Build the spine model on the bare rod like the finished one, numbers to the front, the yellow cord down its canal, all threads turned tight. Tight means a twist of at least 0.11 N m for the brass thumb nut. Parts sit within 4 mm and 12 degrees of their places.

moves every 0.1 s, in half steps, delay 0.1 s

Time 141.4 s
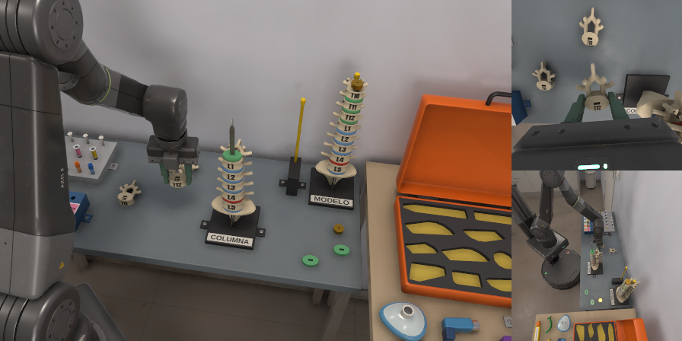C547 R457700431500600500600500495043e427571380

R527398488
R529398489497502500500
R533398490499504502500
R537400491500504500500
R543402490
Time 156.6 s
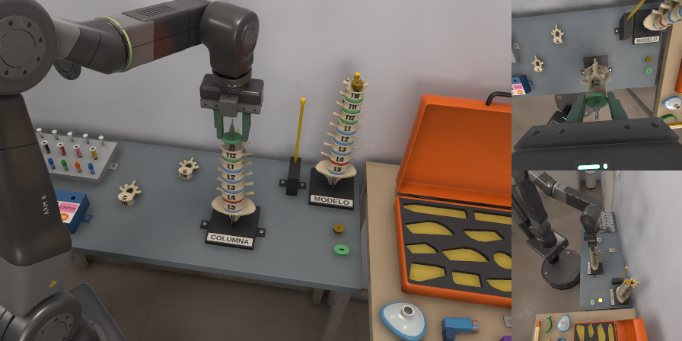C547 R490652415500600500599500484040e430560352

R500516497500500500512
R500506497
hold
hold
hold
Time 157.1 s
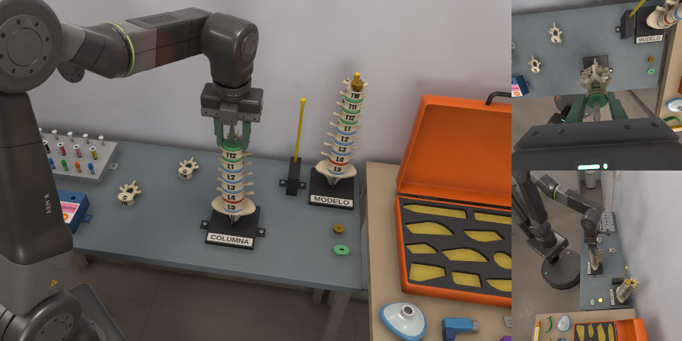C547 R490656415500600500599500484051e431561354

hold
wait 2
R495494484
R493490467
R486484449
R475486443
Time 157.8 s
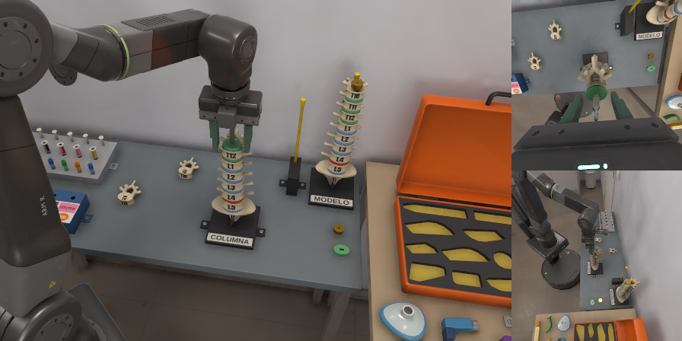C547 R489655410500600500599500484052e429560351

R449500461501502498500
R424520487501502498503
R416538511501502498500
R419552523500502500500
R427562530499502502500
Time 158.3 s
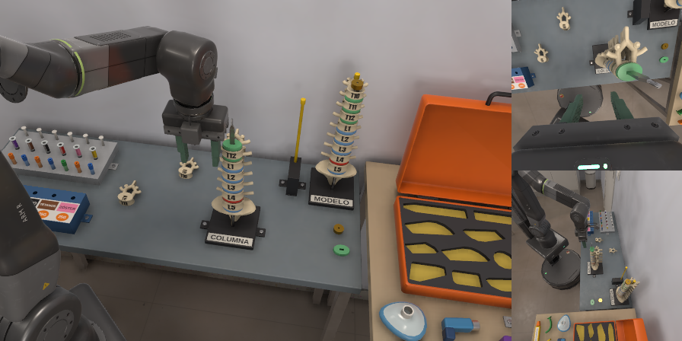C547 R472660405502600501598498482052e421557341

R433566534
R438570538
R440572539
R440572539502502501500
R440570539
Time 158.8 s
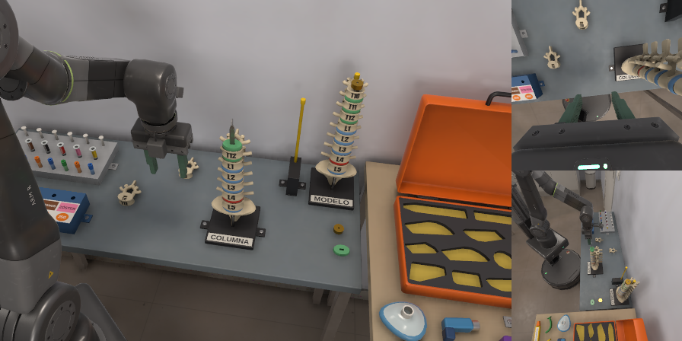C547 R454679415501600500598499482055e420559352

R438568538
R438568538499500502500
R438568538
R438568538502502501500
R438564535502502501500
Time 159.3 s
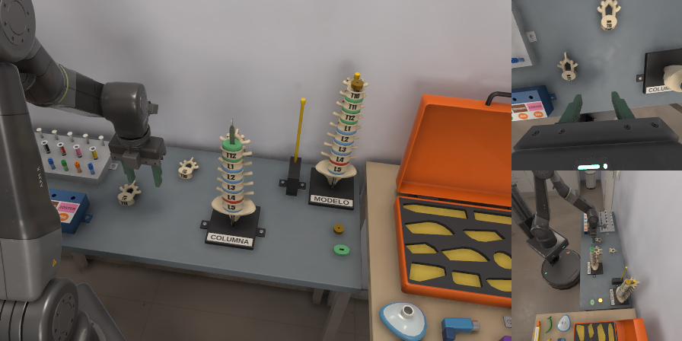C547 R436699426501600500598499481055e417566372

R442558533
R450550529
R460542522
R471530515
R480520510
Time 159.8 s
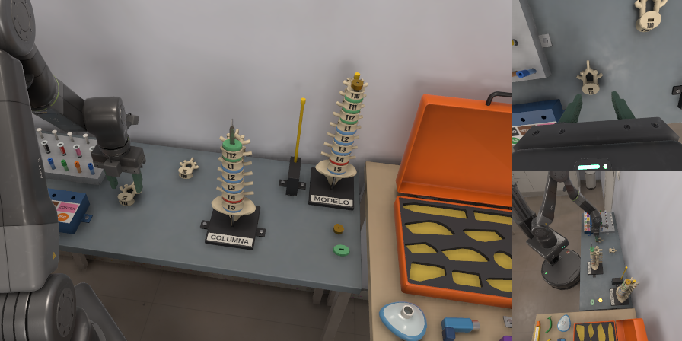C547 R422713434501600500598499480055e409575388

R489508504
hold
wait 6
R501500498
hold
hold
